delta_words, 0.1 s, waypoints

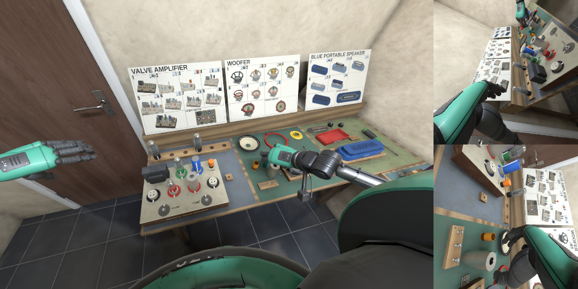R 242 489 357, 24 83 50, -90 -1 44, 57, tips 14 11 124, 24 83 125, 6 83 125, -10 40 66, -22 39 60. L -426 362 245, -6 85 53, -83 25 -50, 96, tips 15 12 123, 21 -106 124, 4 -106 125, -13 -107 122, -28 -104 102. Base. Head -14 46. Camera 602, 0 73 68, 100 -1 0

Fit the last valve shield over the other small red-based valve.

R right 13 down 12 near 1 tipaway 0 open 1t500500500i500500500m500500500r500500499l501501499 L away 1 B500500500 E500499
